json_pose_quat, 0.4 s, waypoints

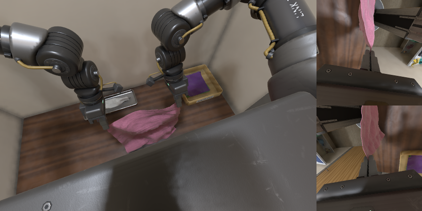R 334 -190 293, -38 -10 -92, 92 -1 -38, 2. L 337 104 300, -38 6 -92, -93 1 38, 2. Base. Camera 110 -22 792, 43 -16 -89, -34 -94 0
{"right": {"position": [0.334, -0.190, 0.293], "rotation": [0.102, -0.690, -0.695, 0.172], "gripper": 0.002}, "left": {"position": [0.337, 0.104, 0.300], "rotation": [0.117, 0.685, -0.702, -0.155], "gripper": 0.002}, "base": [0.000, 0.000, 0.000]}

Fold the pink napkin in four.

{"right": {"position": [0.364, -0.190, 0.287], "rotation": [0.087, -0.693, -0.698, 0.156], "gripper": 0.003}, "left": {"position": [0.367, 0.105, 0.293], "rotation": [0.104, 0.689, -0.704, -0.138], "gripper": 0.003}}
